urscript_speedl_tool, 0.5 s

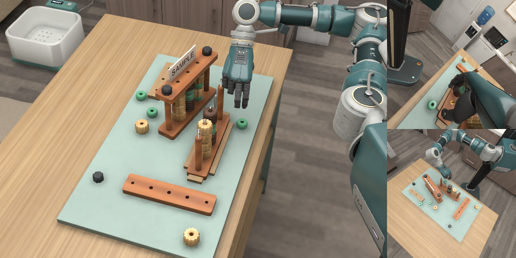R 132 921 1012, 0 100 -1, -17 -1 -99, 53, tips 15 13 125, 24 81 125, 6 81 125, -10 41 66, -21 39 60. Base. Camera 1064, 0 72 69, 100 0 0

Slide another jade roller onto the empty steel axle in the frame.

speedl(in_tool([0.006, -0.007, 0.116, 0.01, -0.01, -0.02]), a=5)
rq_move(114)
set_thumb([0.000, 0.000, 0.000])
set_index([0.000, 0.000, 0.000])
set_middle([0.000, 0.000, 0.000])
set_ring([0.000, 0.000, 0.000])
set_little([0.000, 0.000, 0.000])
set_base([0.000, 0.000, 0.000])
